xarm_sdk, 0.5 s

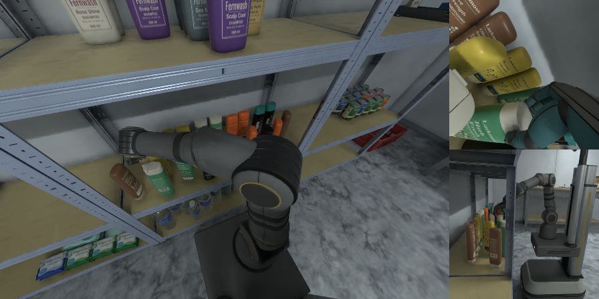R 415 152 207, -7 -36 -93, 96 -27 4, 30, tips 14 16 104, 17 59 105, 3 59 105. Base. Camera 12 130 639, 61 -25 -75, -37 -93 0
arm.set_servo_cartesian([415.4, 152.1, 206.7, 177.8, 21.5, 73.7])
arm.set_gripper_position(316)
arm.move_thumb(13.5, 16.3, 104.4)
arm.move_index(16.5, 59.2, 105.2)
arm.move_middle(2.5, 58.6, 105.0)
base.move(0.0, 0.0, 0.0)

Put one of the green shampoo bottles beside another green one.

arm.set_servo_cartesian([467.2, 75.8, 218.7, 177.9, 21.1, 83.0])
arm.set_gripper_position(161)
arm.move_thumb(16.0, 47.4, 93.2)
arm.move_index(16.6, 37.4, 98.0)
arm.move_middle(3.4, 47.0, 100.9)
base.move(0.2, -0.2, 0.0)
